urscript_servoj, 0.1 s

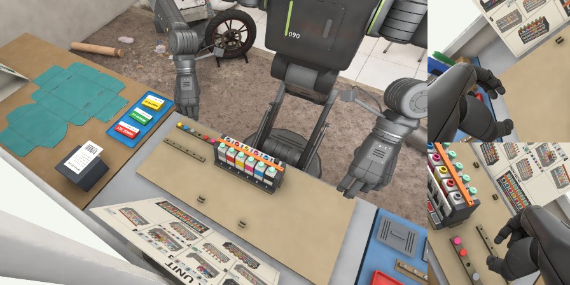R joints 111 71 -121 130 66 -44 36, 393 -220 154, 1 1 -100, 85 53 1, 10, tips 15 29 124, 15 64 125, 6 44 74, -10 40 66, -21 39 59. L joints 114 68 -112 130 62 -67 68, 421 256 204, 0 0 -100, -100 1 0, 40, tips 15 -19 124, 24 -74 125, 6 -74 125, -10 -41 66, -22 -39 59. Torso joints 324. Base. Camera 787 156 772, -44 -35 -83, -53 84 -8
servoj([1.9418, 1.2381, -2.1043, 2.2629, 1.1538, -0.7686, 0.6359]) # right
rq_move(228) # right
set_thumb([0.015, 0.029, 0.124]) # right
set_index([0.015, 0.064, 0.125]) # right
set_middle([0.006, 0.044, 0.074]) # right
set_ring([-0.010, 0.040, 0.066]) # right
set_little([-0.021, 0.039, 0.059]) # right
servoj([1.9813, 1.1953, -1.9567, 2.2627, 1.0745, -1.1671, 1.1816]) # left
rq_move(148) # left
set_thumb([0.015, -0.019, 0.124]) # left
set_index([0.024, -0.074, 0.125]) # left
set_middle([0.006, -0.074, 0.125]) # left
set_ring([-0.010, -0.041, 0.066]) # left
set_little([-0.022, -0.039, 0.059]) # left
set_torso([0.324])
set_base([0.000, 0.000, 0.0000])

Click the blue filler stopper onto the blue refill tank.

servoj([1.9099, 1.3857, -2.1107, 2.2576, 1.0635, -0.8114, 0.6972]) # right
set_index([0.015, 0.065, 0.125]) # right
servoj([1.9813, 1.1944, -1.9568, 2.2624, 1.0739, -1.1680, 1.1820]) # left
rq_move(149) # left
set_ring([-0.010, -0.041, 0.065]) # left
set_little([-0.021, -0.040, 0.060]) # left
set_base([0.000, 0.000, -0.0001])
